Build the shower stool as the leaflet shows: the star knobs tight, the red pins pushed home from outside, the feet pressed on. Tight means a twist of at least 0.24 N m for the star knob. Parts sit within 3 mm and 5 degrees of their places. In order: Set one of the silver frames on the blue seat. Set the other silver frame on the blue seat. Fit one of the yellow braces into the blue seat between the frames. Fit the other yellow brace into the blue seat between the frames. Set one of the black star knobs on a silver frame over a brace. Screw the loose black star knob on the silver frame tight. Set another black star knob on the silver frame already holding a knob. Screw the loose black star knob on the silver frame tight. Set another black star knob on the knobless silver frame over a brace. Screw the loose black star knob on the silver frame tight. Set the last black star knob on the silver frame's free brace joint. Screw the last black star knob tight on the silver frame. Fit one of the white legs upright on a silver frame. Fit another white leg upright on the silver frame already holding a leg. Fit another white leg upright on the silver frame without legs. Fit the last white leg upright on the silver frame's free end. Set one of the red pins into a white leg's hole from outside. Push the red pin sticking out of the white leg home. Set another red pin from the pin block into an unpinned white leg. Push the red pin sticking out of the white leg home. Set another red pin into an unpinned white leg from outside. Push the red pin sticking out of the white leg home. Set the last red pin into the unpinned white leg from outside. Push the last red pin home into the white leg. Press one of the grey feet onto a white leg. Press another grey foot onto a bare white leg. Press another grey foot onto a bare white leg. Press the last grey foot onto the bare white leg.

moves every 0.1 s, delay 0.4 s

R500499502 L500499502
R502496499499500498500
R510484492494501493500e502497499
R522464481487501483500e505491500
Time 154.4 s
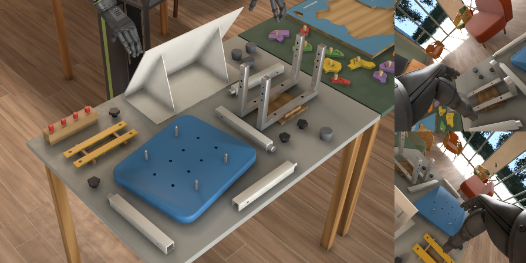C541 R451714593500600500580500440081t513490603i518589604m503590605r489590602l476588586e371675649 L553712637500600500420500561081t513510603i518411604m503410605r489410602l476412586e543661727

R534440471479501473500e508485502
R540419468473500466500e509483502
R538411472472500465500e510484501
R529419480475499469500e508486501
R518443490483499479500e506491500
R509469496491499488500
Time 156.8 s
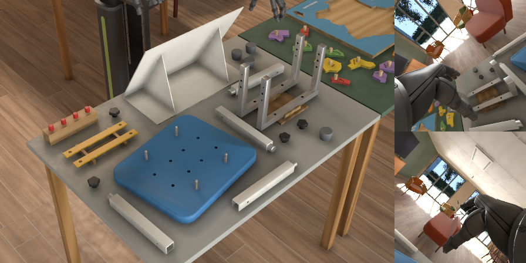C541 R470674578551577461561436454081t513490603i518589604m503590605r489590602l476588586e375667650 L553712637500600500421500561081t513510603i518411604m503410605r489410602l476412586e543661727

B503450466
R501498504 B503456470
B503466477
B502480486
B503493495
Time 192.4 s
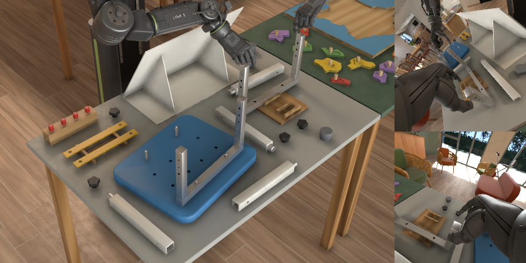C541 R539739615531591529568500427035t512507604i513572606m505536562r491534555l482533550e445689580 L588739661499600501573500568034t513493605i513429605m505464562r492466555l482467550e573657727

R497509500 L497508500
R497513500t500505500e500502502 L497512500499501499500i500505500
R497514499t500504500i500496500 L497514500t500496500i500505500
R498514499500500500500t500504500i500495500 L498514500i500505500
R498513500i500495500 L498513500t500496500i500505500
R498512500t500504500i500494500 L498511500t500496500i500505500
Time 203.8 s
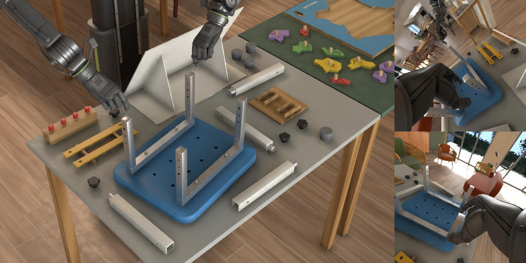C541 R447732551521594527577501436037t513506605i513573605m506537562r492534556l482532550e369647583 L507732604501600499561500579023t513485605i513436605m505464562r492466555l482467550e564654671

R490536518494502506500e506507494 L533504529500500500500e512495534
R489541517493503506500e518513483 L537504533e513500541
R488549518492503507500e526519478 L543505539e510506552
R489555520491504507500e532527477 L547505542e509507557
R490557521491504507500e531536482 L549506543
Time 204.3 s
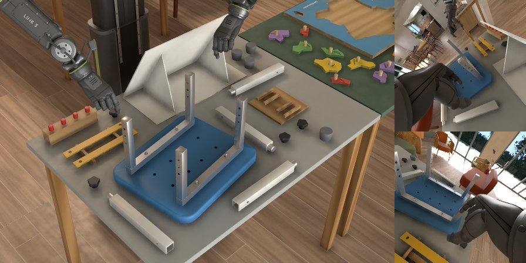C541 R440744560513598517574502432037t513506605i513573605m506537562r492534556l482532550e366647585 L522734617501600499561500579023t513485605i513436605m505464562r492466555l482467550e571650686

R491555519492504506500e530540487 L543505537
R491551516493503505500 L533504530
R493544511495502504500 L521502519
R496535507 L510501510
R498524503 L504500504
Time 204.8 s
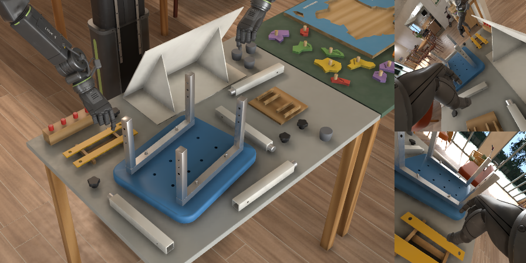C541 R435766567504600506570501429037t513506605i513573605m506537562r492534556l482532550e376656578 L541736633500600499561501579023t513485605i513436605m505464562r492466555l482467550e575651707

hold
hold
hold
hold
hold
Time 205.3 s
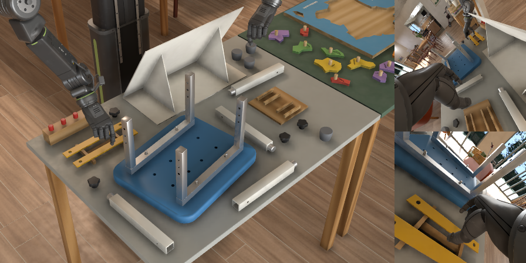C541 R432782571500600500568500427037t513506605i513573605m506537562r492534556l482532550e386670576 L548737639500600499561500579023t513485605i513436605m505464562r492466555l482467550e575653718

R500500500
R499500499 L499500500
hold
hold
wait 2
R500508501t500505500i500495500
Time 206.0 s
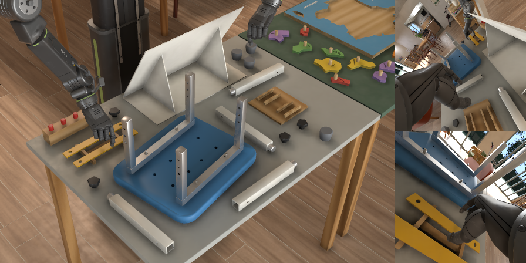C541 R432783570500600500568500427037t513506605i513573605m506537562r492534556l482532550e387671576 L548737639500600500561500579023t513485605i513436605m505464562r492466555l482467550e575653718

R500517502499500499500
R500522502i500495500
R500520502t500504500i500495500
R499515501t500504500i500495500
R499510501i500495500
Rt500504500i500495500
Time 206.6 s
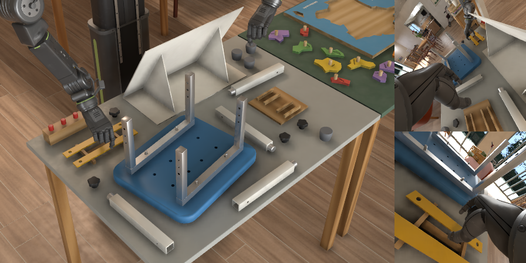C541 R432786570500600500568500427031t513510605i513569605m506537562r492534556l482532550e388673576 L548737639500600500561500579023t513485605i512436605m505464562r492466555l482467550e575653717

Rt500504500i500495500
Rt499504500i499495500
Rt499504500i499495500
Rt500505500i500495500
Rt500505500i501495500
